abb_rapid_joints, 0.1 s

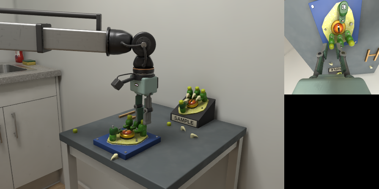R joints 48 87 160 158 -1 -87 141, 566 -583 83, 0 -1 -100, 17 99 -1, 25. Torso joints 709. Base. Camera 1 -1083 366, 72 64 -27, 67 -74 1
MoveAbsJ [48.3,87.2,160.0,158.3,-0.6,-86.8,141.4], vmax, fine, tool0;
g_MoveTo 24.5;
Set_torso [708.7];
Set_base [0.0,0.0,0.0];

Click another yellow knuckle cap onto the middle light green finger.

MoveAbsJ [48.3,87.3,160.0,158.3,-0.6,-87.0,141.4], vmax, fine, tool0;
g_MoveTo 29.4;
Set_base [-0.1,0.0,0.0];
